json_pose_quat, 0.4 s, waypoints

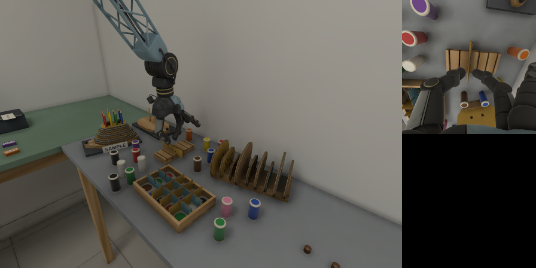R 813 169 86, 9 -1 -100, 99 -7 9, 14, tips 0 -20 176, 30 124 157, 0 18 178, -30 124 157. Base. Camera 291 -358 477, 72 53 -45, 60 -80 2
{"arm": {"position": [0.813, 0.169, 0.086], "rotation": [0.034, 0.731, 0.680, 0.032], "gripper": 0.014, "thumb": [0.000, -0.020, 0.176], "index": [0.030, 0.124, 0.157], "middle": [0.000, 0.018, 0.178], "ring": [-0.030, 0.124, 0.157]}, "base": [0.000, 0.000, 0.000]}

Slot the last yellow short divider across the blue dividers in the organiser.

{"arm": {"position": [0.816, 0.173, 0.075], "rotation": [0.037, 0.744, 0.667, 0.032], "index": [0.030, 0.125, 0.157]}}
